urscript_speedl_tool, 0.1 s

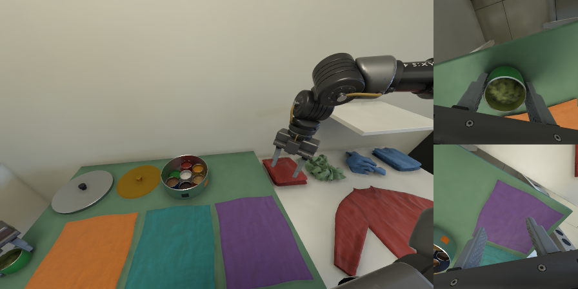R 225 353 335, -12 98 -13, 75 0 -66, 61. L -607 531 134, 0 100 -1, 37 1 93, 56. Base. Head -14 37. Camera 1396, 0 61 80, 100 0 0

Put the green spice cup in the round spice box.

speedl(in_tool([0.000, 0.000, 0.000, 0.00, 0.00, 0.00]), a=5) # right
rq_move(113) # right
speedl(in_tool([0.000, 0.001, -0.051, 0.00, 0.00, 0.00]), a=5) # left
rq_move(132) # left
set_base([0.000, 0.000, 0.00])
set_head([0.00, 0.00])
